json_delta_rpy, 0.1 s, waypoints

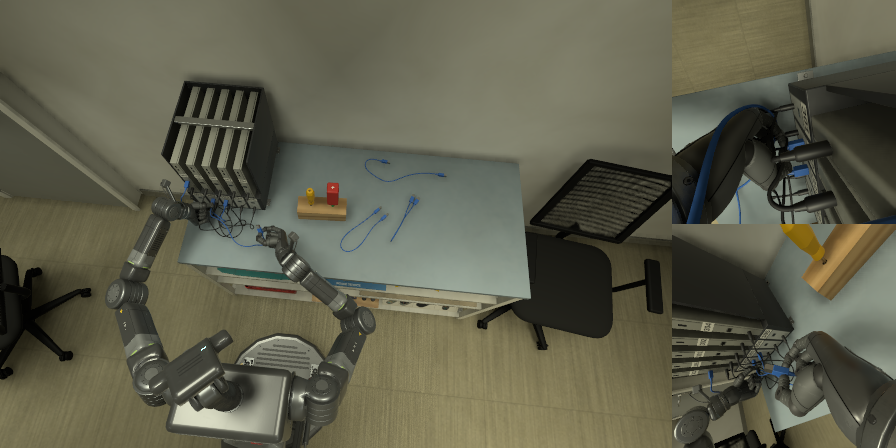R 550 58 161, 24 96 -11, 74 -26 -62, 1, tips 16 35 106, 19 56 108, 6 45 63, -10 43 56, -22 42 51. L 669 273 59, 48 -74 -48, 10 -49 86, 0, tips 16 -38 106, 20 -53 108, 6 -44 63, -10 -42 56, -22 -41 51. Base. Camera 154 -247 1354, 35 3 -93, 10 -100 1

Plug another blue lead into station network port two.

{"right": {"position": {"x": 9.9, "y": 1.1, "z": 10.0}, "rotation": {"roll": 1.8, "pitch": 3.8, "yaw": -0.6}, "grip": 0.00, "thumb": {"thumb_x": 0.5, "thumb_y": 4.1, "thumb_z": -2.0}, "index": {"index_x": 0.3, "index_y": -6.9, "index_z": -3.9}, "middle": {"middle_x": 0.0, "middle_y": -1.0, "middle_z": 1.3}, "ring": {"ring_x": -0.4, "ring_y": -0.5, "ring_z": -0.3}, "little": {"little_x": 0.5, "little_y": -0.2, "little_z": 0.3}}, "left": {"position": {"x": 1.3, "y": 1.2, "z": 1.8}, "rotation": {"roll": 0.1, "pitch": -0.3, "yaw": -0.5}, "thumb": {"thumb_x": 2.0, "thumb_y": -5.5, "thumb_z": -4.0}, "index": {"index_x": 0.5, "index_y": 4.5, "index_z": -5.1}, "middle": {"middle_x": 0.0, "middle_y": 0.0, "middle_z": 3.0}, "ring": {"ring_x": 0.0, "ring_y": 0.0, "ring_z": 2.0}, "little": {"little_x": 0.7, "little_y": 0.7, "little_z": 0.7}}, "base": {"forward": -0.4, "left": 0.6, "turn_left": 0.0}}
